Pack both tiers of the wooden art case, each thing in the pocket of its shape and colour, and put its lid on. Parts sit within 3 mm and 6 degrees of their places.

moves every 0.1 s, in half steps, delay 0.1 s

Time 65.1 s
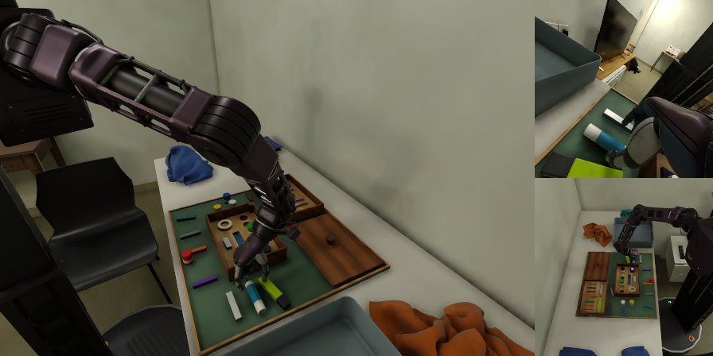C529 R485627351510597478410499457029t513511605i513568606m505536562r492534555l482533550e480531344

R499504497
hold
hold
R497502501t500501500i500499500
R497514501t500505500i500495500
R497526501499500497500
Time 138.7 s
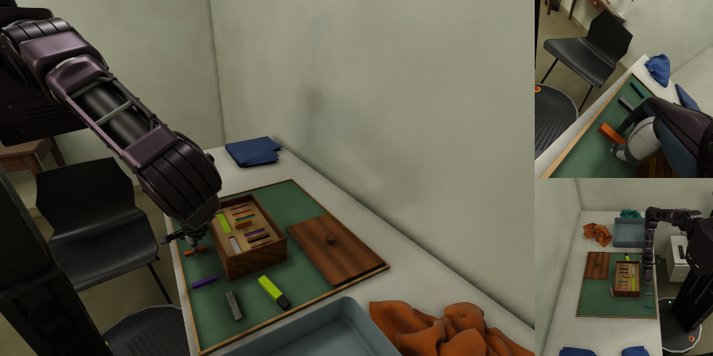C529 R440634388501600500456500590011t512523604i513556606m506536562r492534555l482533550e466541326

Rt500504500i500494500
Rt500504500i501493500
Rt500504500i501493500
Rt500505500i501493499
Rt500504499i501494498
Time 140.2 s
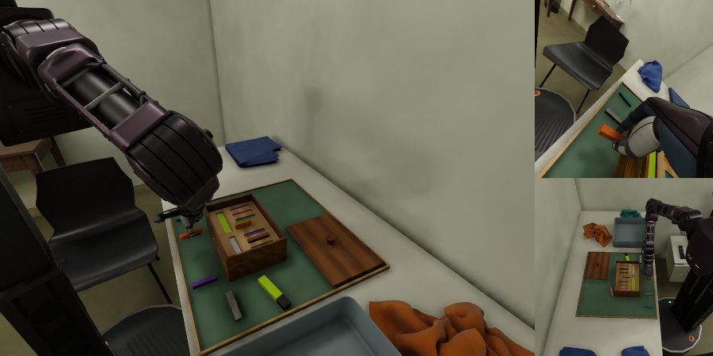C529 R440615388501600500456501590001t512528604i516547606m506536555r492534550l482533545e469531321

R518468518
R534488534t504514495m500501499r500501498l500501499
R555498551
R569500566
R578500575502500501500
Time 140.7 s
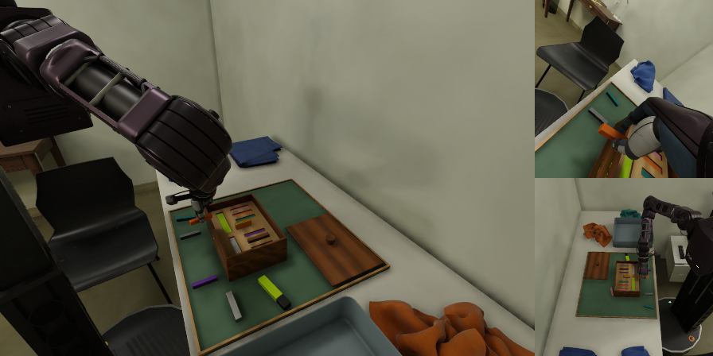C529 R450610397501600500456501590001t513528604i516547606m506537553r492535548l482534543e473528325

R584502578
R581516574
R573536568500500500500
R558546557t504514495r499501499l500501500
R540542539
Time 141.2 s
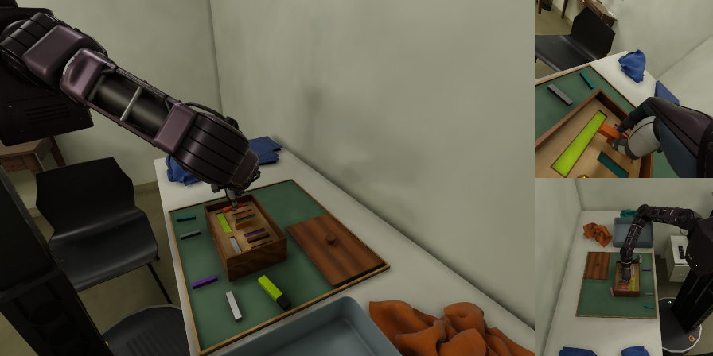C529 R468615414499600500456500590001t513528604i516547606m506537553r492535547l482534543e476534337

R521528520
hold
R499502502
hold
hold
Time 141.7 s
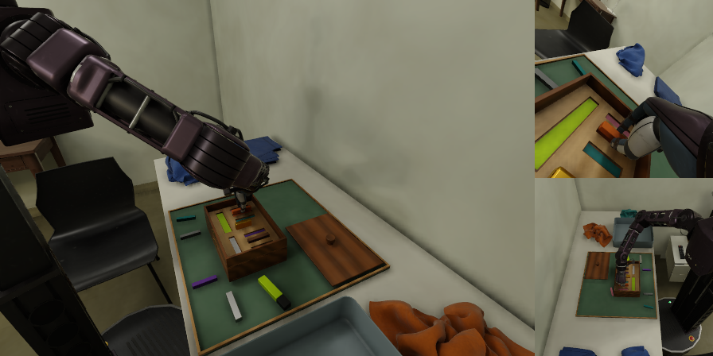C529 R472620418500600500456500590002t515528604i516547606m506537553r491535547l482535543e475540343

R497502501500502500500
R500504500
R500504500498504499500
R500504500
R497504501
R497506501
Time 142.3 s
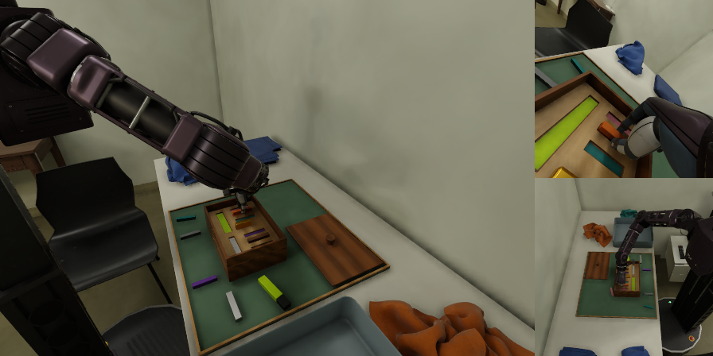C529 R473621418500600500458500591002t515528604i516547606m506537553r491535547l482535543e475541344

R499504502
hold
hold
Rt502511497i500487495
Rt501504499i500496499
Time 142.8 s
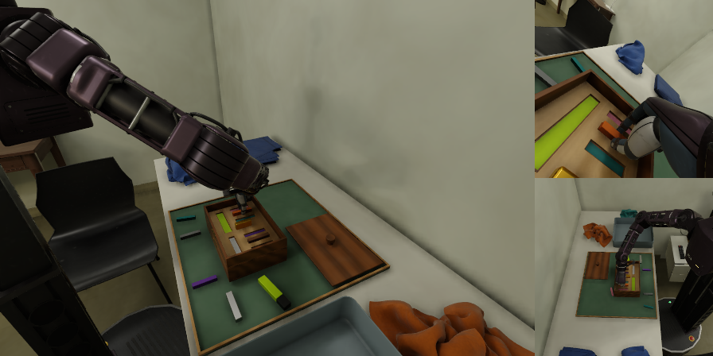C529 R473621418500600500458500591002t515528604i516547606m506537553r491535547l482535543e475541344

R498500499t500499500i500501500
Rt500497500i501504500
R497500501t500495500i500505500
Rt499492499i499512499m500499504r500500503l500500501
Rt499495500i498512499m500500505r500499503l500498505
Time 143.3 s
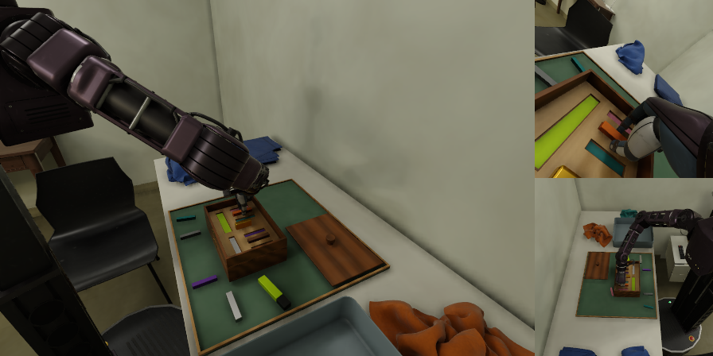C529 R473621418500600500458500591008t514523605i515550606m506537553r491535547l482535543e475541344

Rt498499500i497511499m500500505r500499506l500499503
Ri498502500m500500505r500500504l501498503
Ri499498500m500500504r500500503l501499502
Ri500496500l501499502
Ri500497500r500500502
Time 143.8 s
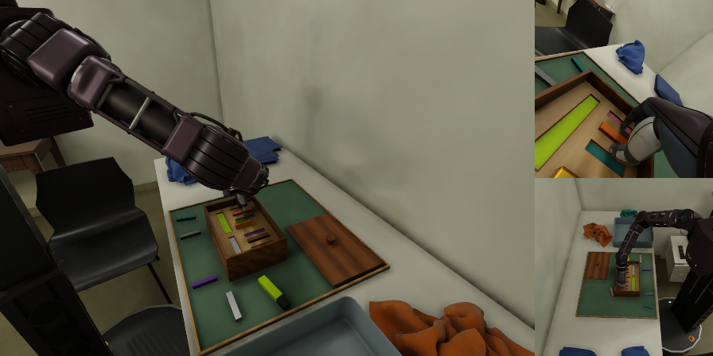C529 R473621418500600500458500591015t513521604i513560605m506537561r491535553l482533547e475541344

Rm500500501l500500501
Rr500500501l500500501
Rr500499501l500500501
R498492499
R498480499
R494460490499498502500
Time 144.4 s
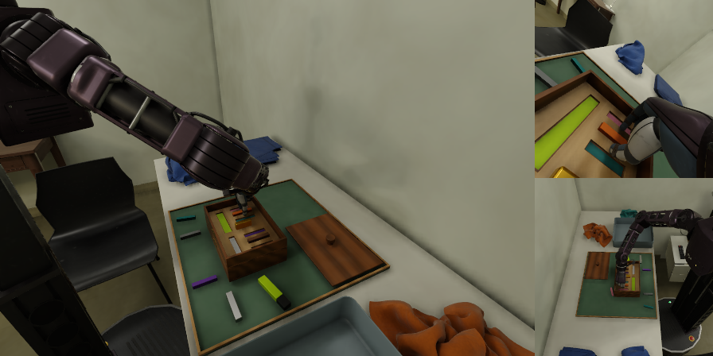C529 R473620418500600500458500591014t512521604i513558605m506537562r491534555l482532550e475541344

R487438473498498504500
R478436448497500505500
R467454424497500510500
R459476406495500513500
R456492398495498513500
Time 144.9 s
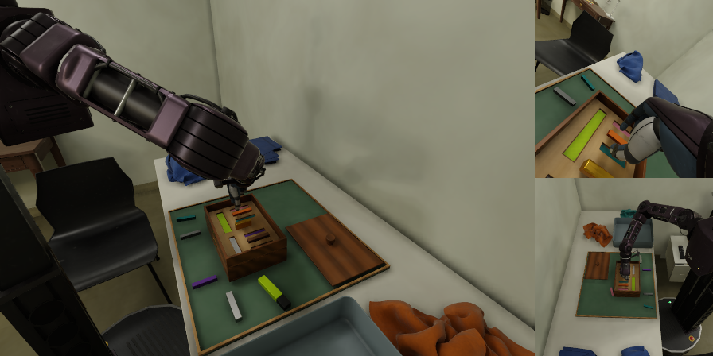C529 R467608403494600497458500591014t512521604i513558605m506537562r491534555l482532550e475528329

R456498398494498512500
R456500398494498512500
R457504401493498514500
R458514399493498514500
R460532404494500512500
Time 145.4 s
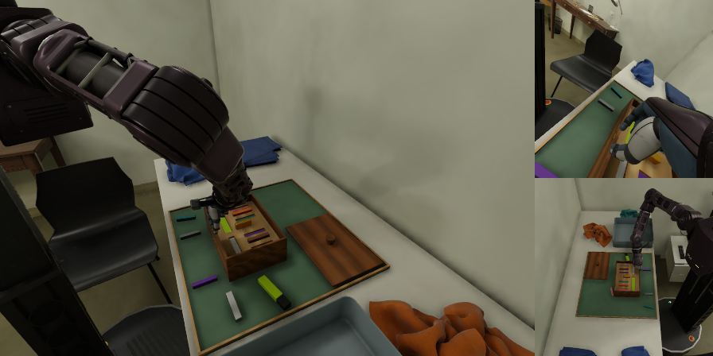C529 R456609376483598492456500590014t512521604i513558605m506537562r491534555l482532550e472516318

R464556413494500511500
R469576430495498509500
R479588450497498505500
R486580470498500504500
R492558489499500502500
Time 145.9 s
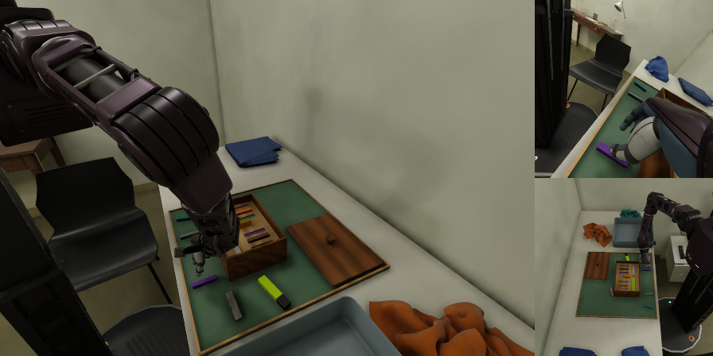C529 R449627360477597489456499590014t512521604i513558605m506537562r491534555l482532550e468525317

R498532499
R498512504
R499502502
hold
hold
R501512503t500502500i500499500
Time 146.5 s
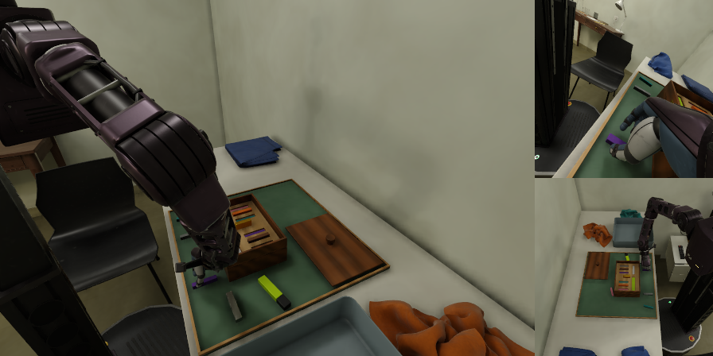C529 R449631359476597489456500590014t512521604i513558605m506537562r491534555l482532550e467529318

R500524504498502499500t501507499i501494499m500500499r500500499
R500524504t500502500i500499500m499500500r501500500
R501516503t500506499i500495499m500500499r500500499
Rt499500500i499500500m500500501r500500501
R499502502t500506499i500495499m500500499r500500499l500501499
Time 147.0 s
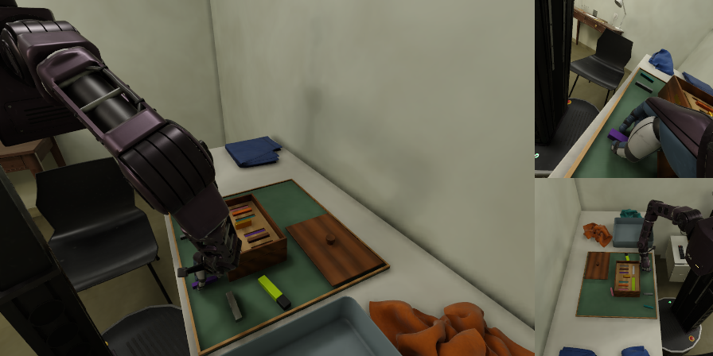C529 R450635360477597489457500590006t513526604i513554605m505537561r492534555l482532550e466533319

Rt500501500i500500501m500500501r500500501l500501500
Rt500497501i500502501
hold
Rt500502500i500496500
Rt500505500
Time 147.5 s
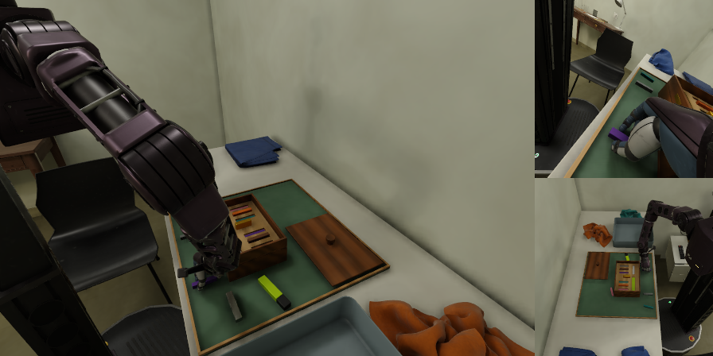C529 R449636360477597489457500590008t512525605i513554605m506537562r492534556l482533550e466533319

R497500501i500495500
Rt500504500i501495500e504498505
Rt501504499i501495499r500500499
Rt501509497i502491497m500500498r500500498l501500499
Rt501513495i502487494m500500497r500500497l501500498
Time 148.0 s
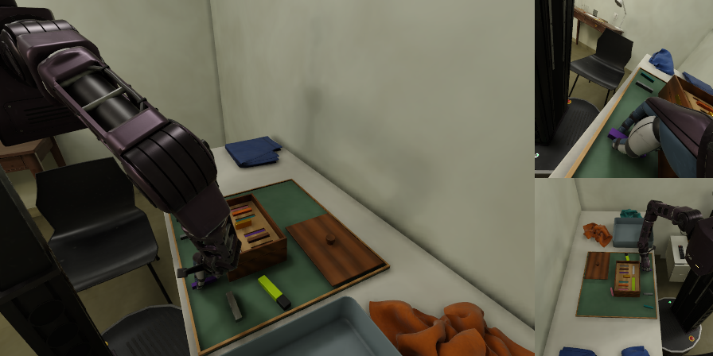C529 R449636360477597489457500590002t513529605i514550606m506537562r492534555l482533549e467533320

hold
R499492502t501514495i502486495m500500497r500500498l500500498
R498480504r500500498l500500498
R499458502m500500497r500500498
R499430502
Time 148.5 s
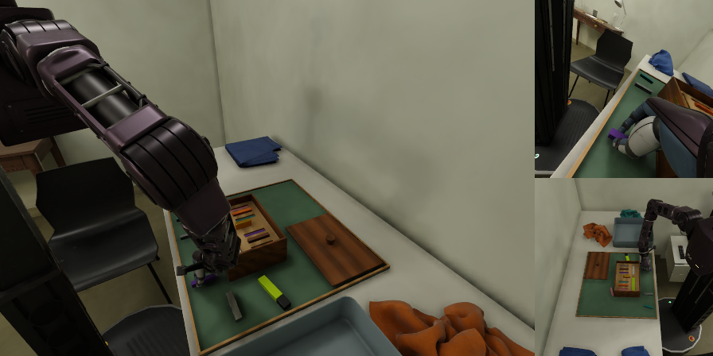C529 R449633360477597489457500590001t512530604i513549605m506537558r492533552l482533547e467532319

R499412502t502514495m500500497r500500498l500501498
R499406502502500501500
R500418504
R504440509m500500498r500501498l500501498
R515466519
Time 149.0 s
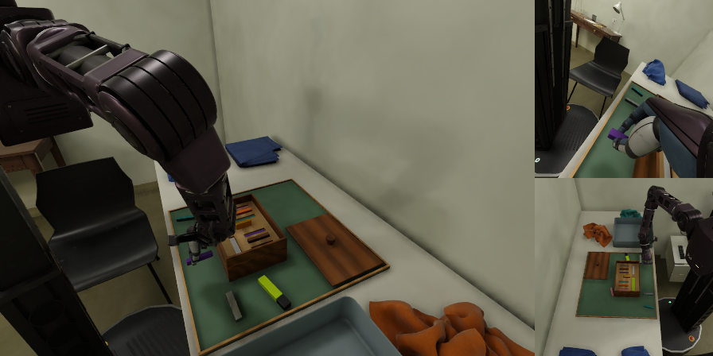C529 R450611360477597489457500590001t512530604i513549605m506537555r492534549l482535544e470511315

R533486536
R552498556500498500500
R566500573m500501499r500501499
R573500581
R578502584
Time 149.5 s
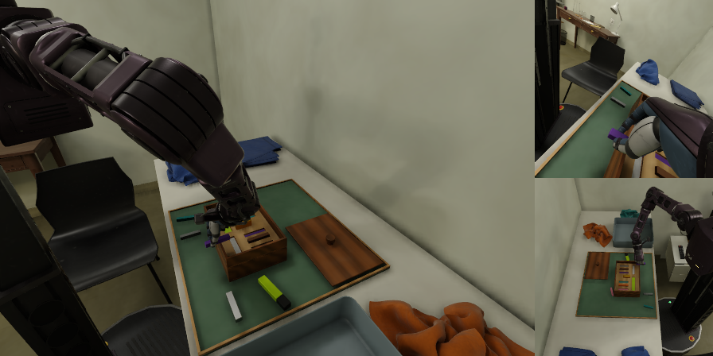C529 R463610374477597489456500590001t512530604i513549605m506538553r492535547l482535543e472518319

R576514583
R569534575e514570564
R557546564
R541544546
R522532527
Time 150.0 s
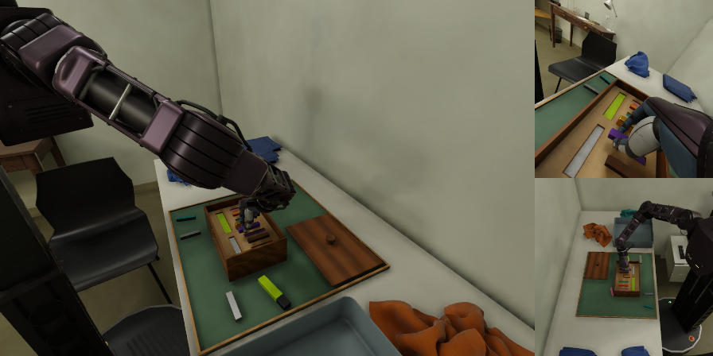C529 R479618391476596489456499590001t512530604i513549605m506538553r492535547l482535543e474535333

R508516511
hold
hold
Rt503514496r499501499
R499500497500506500500
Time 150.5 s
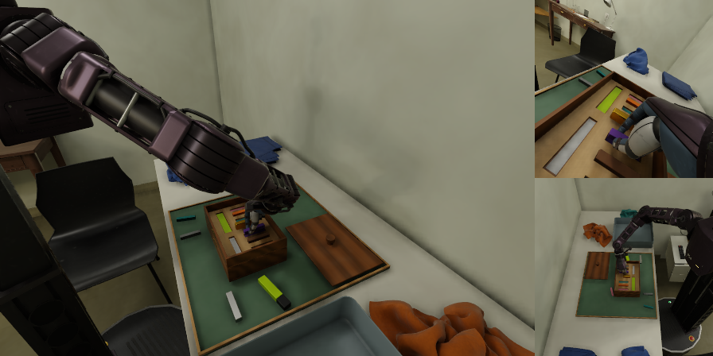C529 R480620393477597489456500590001t512530604i513549605m506538553r492535547l482535543e474537336

R500502496500512500500
R499506497
R498508499
R497506501
hold
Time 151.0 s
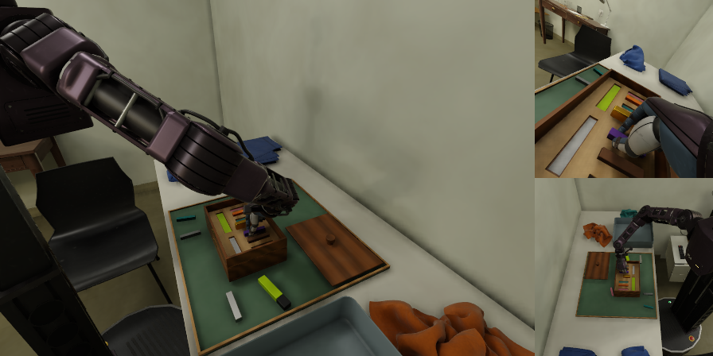C529 R481621392476597490461500592001t513530605i513549606m506538553r491536547l482535543e474537335

hold
Rt502511496i502489496
R499498502t501504499i501496499
Rt500499500i500501500
Rt500497500i499503500
Rt500495500i499504500
